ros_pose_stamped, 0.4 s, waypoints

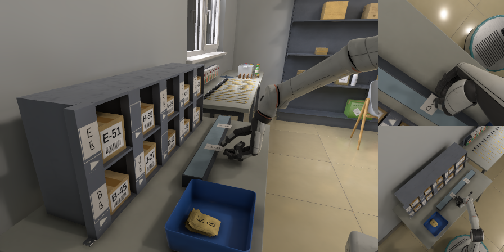R 636 -243 57, 86 20 -47, -46 -12 -88, 15, tips 22 48 176, 34 85 178, 9 84 178, -14 57 94, -30 55 85. Base. Camera 326 580 485, 48 -80 -36, -85 -52 1
pose: {position: {x: 0.6361, y: -0.2426, z: 0.0571}, orientation: {x: -0.678, y: 0.527, z: -0.321, w: 0.400}}
gripper: {position: 0.0150}
thumb: {thumb_x: 0.0218, thumb_y: 0.0481, thumb_z: 0.1764}
index: {index_x: 0.0338, index_y: 0.0848, index_z: 0.1782}
middle: {middle_x: 0.0089, middle_y: 0.0842, middle_z: 0.1779}
ring: {ring_x: -0.0138, ring_y: 0.0567, ring_z: 0.0941}
little: {little_x: -0.0303, little_y: 0.0553, little_z: 0.0847}
base: {forward: 0.0000, left: 0.0000, turn_left: 0.000}

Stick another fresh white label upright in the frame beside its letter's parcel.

pose: {position: {x: 0.6480, y: -0.2396, z: 0.0542}, orientation: {x: -0.677, y: 0.528, z: -0.321, w: 0.399}}
gripper: {position: 0.0001}
thumb: {thumb_x: 0.0209, thumb_y: 0.0550, thumb_z: 0.1764}
index: {index_x: 0.0338, index_y: 0.0750, index_z: 0.1782}
middle: {middle_x: 0.0089, middle_y: 0.0754, middle_z: 0.1779}
ring: {ring_x: -0.0138, ring_y: 0.0567, ring_z: 0.0944}
little: {little_x: -0.0296, little_y: 0.0551, little_z: 0.0844}
